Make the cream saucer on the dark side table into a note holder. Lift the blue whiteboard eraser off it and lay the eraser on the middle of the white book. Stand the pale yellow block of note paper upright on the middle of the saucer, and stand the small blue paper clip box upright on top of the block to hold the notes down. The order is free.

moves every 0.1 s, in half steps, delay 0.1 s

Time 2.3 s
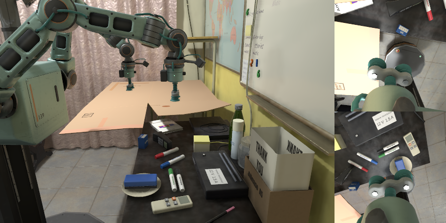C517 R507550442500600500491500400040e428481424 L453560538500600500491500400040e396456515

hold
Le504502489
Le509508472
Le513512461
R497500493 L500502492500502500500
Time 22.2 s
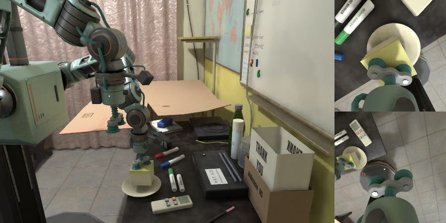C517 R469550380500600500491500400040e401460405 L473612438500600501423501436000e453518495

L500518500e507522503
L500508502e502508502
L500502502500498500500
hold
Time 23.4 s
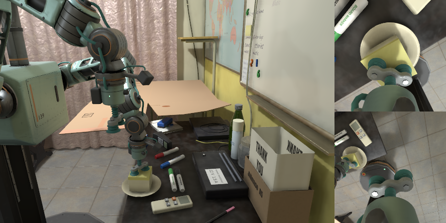C517 R469550380500600500491500400040e401460405 L472615438500600500423500436040e454521495

L500476510
L496468531
L491466557
L487470580
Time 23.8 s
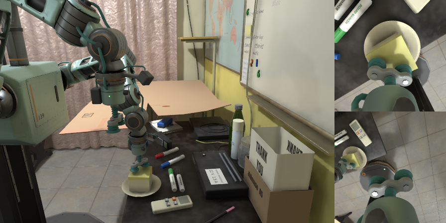C517 R469550380500600500491500400040e401460405 L472611442500600500423500436040e455515502

L486476596498498500500
L485480603
L484484605500498502500e505480599
L484486605502498502500
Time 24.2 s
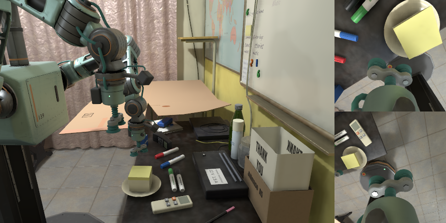C517 R469550380500600500491500400040e401460405 L470606459501600499424500435040e457509517

L486488605
L486490605502498500500
L484490605
L484490605500498502500e476490598
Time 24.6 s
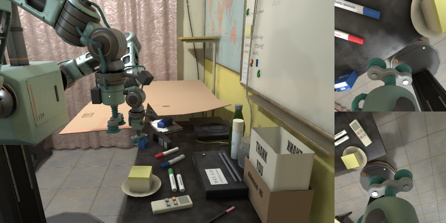C517 R469550380500600500491500400040e401460405 L467603481501600500425500434040e456505538

L483490603500498502500e470494599
L484492605e464496599
L485496603502498500500
L486498594
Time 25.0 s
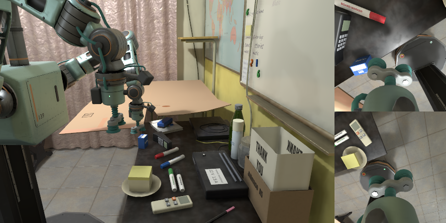C517 R469550380500600500491500400040e401460405 L464601506500600499426500433040e448503564

L486504584502498502500
L491510557
L496516529500498500500
L498512511
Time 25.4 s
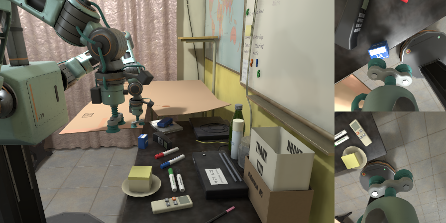C517 R469550380500600500491500400040e401460405 L462603521500600500427500432040e443505575

hold
hold
hold
L502510500500500500460
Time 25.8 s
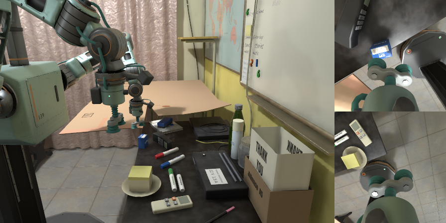C517 R469550380500600500491500400040e401460405 L461604522500600500427500432040e443505575

L502526500
L500548500e521536492
L500562500e525544491
L500556500e521538492
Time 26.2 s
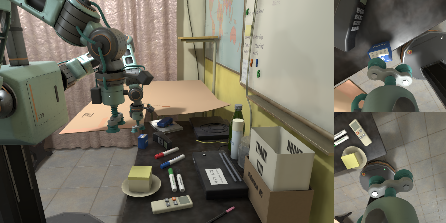C517 R469550380500600500491500400040e401460405 L462613522500600500427500432000e446511574

L500542500e515530493
L498528500e509522496
L498518500e507516495
L500508500
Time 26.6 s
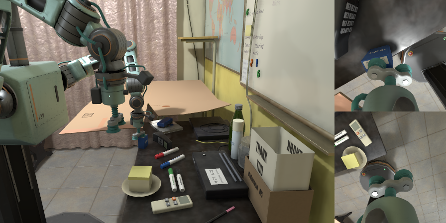C517 R469550380500600500491500400040e401460405 L462619522500600500427500432000e448515573

L500506500
hold
hold
L500496500
L500482500
